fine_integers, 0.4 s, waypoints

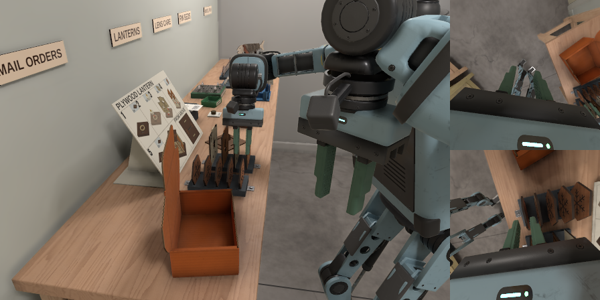R 405 -148 129, 6 20 -98, 95 -31 -1, 21. L 379 362 317, 0 1 -100, 50 -87 -1, 36. Base. Camera 563 674 549, -12 -89 -45, -99 14 -1
40463,-14787,12928,-24335,-17584,-2531,2122,37937,36177,31698,-30239,-8104,30,3601,0,0,0

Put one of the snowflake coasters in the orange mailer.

40446,-14676,9047,-24335,-17582,-2528,1822,37935,36173,31697,-30238,-8103,32,3600,0,-2,0
